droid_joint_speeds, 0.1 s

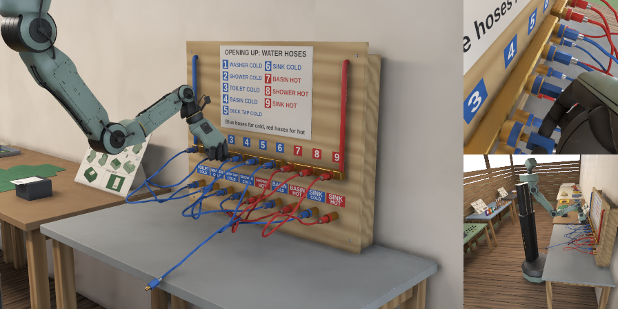R joints -32 31 83 -24 -97 97, 682 293 239, 20 39 -90, 46 -85 -27, 4, tips 22 38 128, 24 69 130, 8 54 76, -13 52 68. Torso joints 781. Base. Camera 158 -1727 683, 27 94 -20, 96 -28 -1

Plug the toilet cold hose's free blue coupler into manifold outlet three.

[-0.02, 0.08, -0.12, -0.03, -0.02, 0.11, 1.00, 0.000, 0.000, 0.000, 0.000, 0.000, 0.000, 0.000, 0.000, 0.000, 0.000, 0.000, 0.000, 0.000, 0.000, 0.000, 0.00]
